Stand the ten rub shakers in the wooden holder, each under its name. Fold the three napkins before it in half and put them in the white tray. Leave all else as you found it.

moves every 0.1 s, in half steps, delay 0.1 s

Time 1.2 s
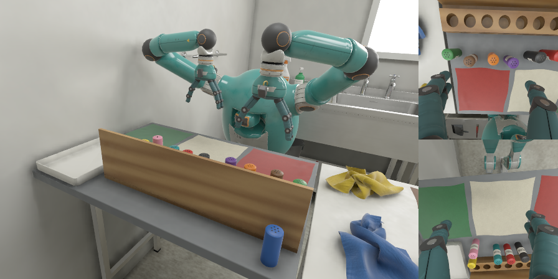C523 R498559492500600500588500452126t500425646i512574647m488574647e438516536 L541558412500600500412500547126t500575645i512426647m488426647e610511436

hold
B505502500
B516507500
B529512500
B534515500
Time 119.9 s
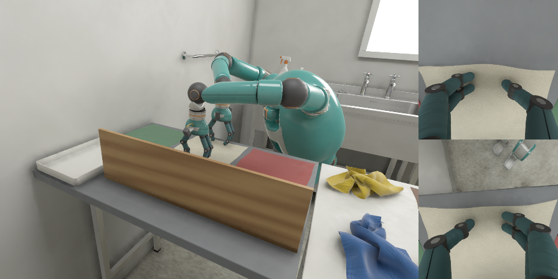C523 R517601496500600500588500452047t500467646i512532647m488531647e518527569 L493603454500600500412500548047t500532645i512468647m488468646e565536435

hold
Ri500501500
Rm500501500
hold
Rt500501500i500501500m500500499
R500504500500500500500t500508498i500494499m500494499 Lt500494499i500504500m500504500
R500506500498500499500t500516496i500488498m500488498 Lt500497500i500503500m500503500
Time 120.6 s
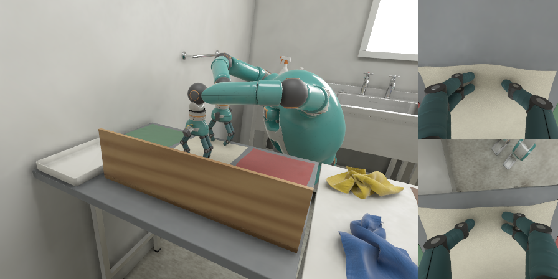C523 R517601496501600499588499452047t500468646i512531646m488531646e518528569 L493603454500600499412500548047t500532645i512468646m488469646e565536435

Rt500524492i500481496m500481496 L499504502501500498500t500496500i500505500m500504500
R496504502t500523491i500478494m500481494 Lt500496499m500504499
Rt500514495i500484496m500487496 Lt500486496i500512498m500511498
Rt500502501i500494500m500495500 Lt500497500i500503500m500502500
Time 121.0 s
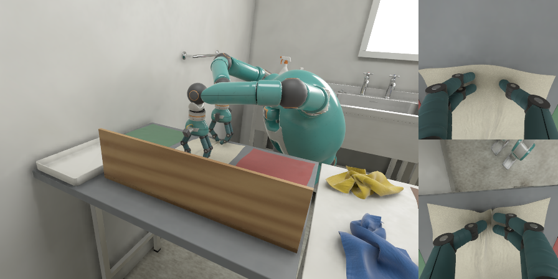C523 R517602496501600499588498452004t500492638i512513642m488512642e518528569 L493603454501600500412501548039t500527645i512469646m488472646e564536435

Rt500495505i500501503m500501503 Lt500491498i500510498m500508499
Rt500494505i500502502m500503503 Lt500486496i500514497m500512497
Rt500493504i500505502m500505503 L500504500t500486495
Rt500489503i500508502m500509502 Lt500509503i500499502m500495502
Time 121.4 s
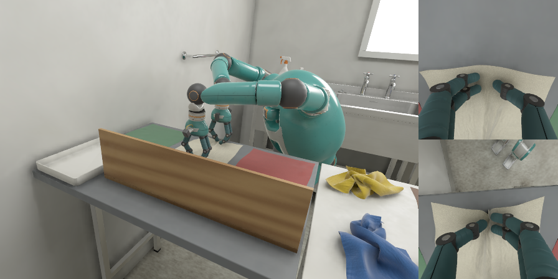C523 R517602496501600499588498452006t500489642i512512644m488512644e518528569 L493604454501600500412501548013t500513641i512481644m488483644e564536435

Rt500487503i500511502m500511502
Rt500488503i500511502m500511502 Li500490503
Rt500490503i500510502m500509502 Li500491502m500494502
Rt500496501i500503501m500503501 Lt500502501i500497501m500498501
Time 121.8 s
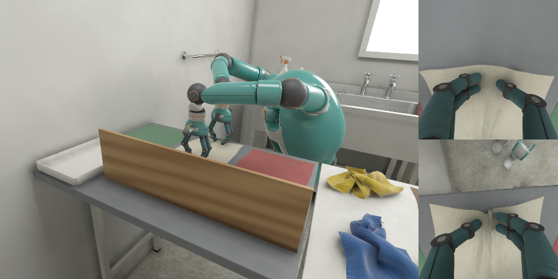C523 R517601496501600499588498452025t500479644i512521645m488521646e518528569 L493603454501600500412500548026t500523645i512480646m488479646e564536435

Rt500504500i500496500m500496500 Lt500495499i500504500m500503500
Rt500511497i500490498m500490498 Lt500489497i500509498m500508498
Rt500518494i500485496m500485496 Lt500483494i500513496m500512496
Rt500513495m500488496 Lt500489496i500511497m500509497
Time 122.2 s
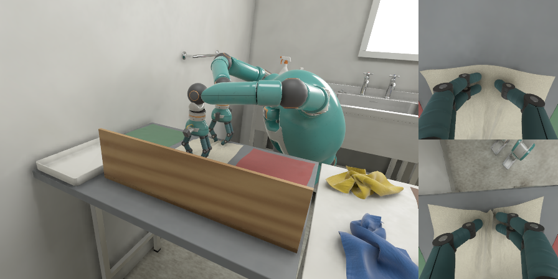C523 R517602496501600499588498452017t500485643i512519645m488518646e518528569 L493604454501600500412501548017t500517643i512482645m488483645e564536435

Rt500508497i500491498m500491498 Lt500491497i500510498m500508498
Rt500501501i500497500m500497500 Lt500510505i500493503m500493503
Lt500508505i500494503m500494503
Rt500499502i500499501m500499501 Lt500509504i500493503m500494503
